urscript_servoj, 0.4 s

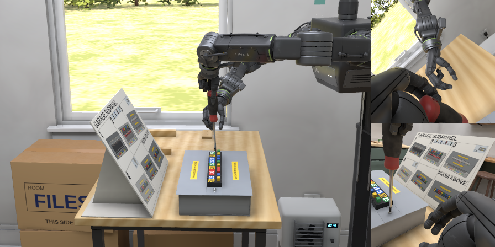R joints 62 41 -85 109 35 -32 79, 511 10 114, -3 59 -81, 94 28 17, 18, tips 13 24 104, 20 54 105, 5 55 105, -8 34 56, -18 33 50. L joints 99 40 -100 78 131 -71 -67, 548 137 243, 0 0 -100, 13 99 0, 26, tips 12 -20 104, 21 -58 105, 4 -58 104, -8 -36 47, -18 -35 43. Torso joints 751. Base. Camera 861 1698 619, -14 -95 -27, -99 15 -1
servoj([1.0806, 0.7124, -1.4801, 1.8953, 0.6085, -0.5558, 1.3829]) # right
rq_move(198) # right
set_thumb([0.013, 0.024, 0.104]) # right
set_index([0.020, 0.054, 0.105]) # right
set_middle([0.005, 0.055, 0.105]) # right
set_ring([-0.008, 0.034, 0.056]) # right
set_little([-0.018, 0.033, 0.050]) # right
servoj([1.7364, 0.6947, -1.7425, 1.3637, 2.2878, -1.2323, -1.1609]) # left
rq_move(173) # left
set_thumb([0.012, -0.020, 0.104]) # left
set_index([0.021, -0.058, 0.105]) # left
set_middle([0.004, -0.058, 0.104]) # left
set_ring([-0.008, -0.036, 0.047]) # left
set_little([-0.018, -0.035, 0.043]) # left
set_torso([0.751])
set_base([0.000, 0.000, 0.0000])

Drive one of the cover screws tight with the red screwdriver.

servoj([1.0805, 0.7129, -1.4796, 1.8973, 0.6073, -0.5571, 1.3837]) # right
servoj([1.7660, 0.7469, -1.7650, 1.4556, 2.2435, -1.1208, -0.9804]) # left
rq_move(220) # left
set_thumb([0.015, -0.041, 0.098]) # left
set_index([0.019, -0.051, 0.104]) # left
set_middle([0.005, -0.047, 0.101]) # left
set_ring([-0.009, -0.036, 0.047]) # left
set_little([-0.017, -0.034, 0.043]) # left
